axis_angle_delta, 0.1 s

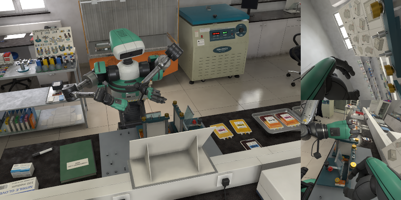R 461 -91 294, -41 12 -91, 23 97 3, 11, tips 15 29 124, 15 65 126, 7 44 74, -10 41 66, -21 40 60. L 447 169 315, 46 87 -18, -86 39 -34, 34, tips 15 -22 124, 24 -71 125, 6 -71 125, -10 -40 66, -21 -39 59. Base. Camera 1816 -171 1187, -84 15 -52, 21 98 -4

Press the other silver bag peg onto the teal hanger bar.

right position: -0.8 -6.6 0.6; rotation: -0.27 -0.77 -0.58 9.6; gripper: 1.1; thumb: 0.0 0.0 0.0; index: 0.0 0.1 0.0; middle: 0.0 0.0 -0.1; ring: 0.0 0.0 0.0; little: 0.0 0.0 0.0
left gripper: 3.4; thumb: 0.0 0.0 0.0; index: 0.0 0.0 0.0; ring: 0.0 0.0 -0.1; little: 0.0 0.0 -0.1
base: 0.0 0.0 0.0
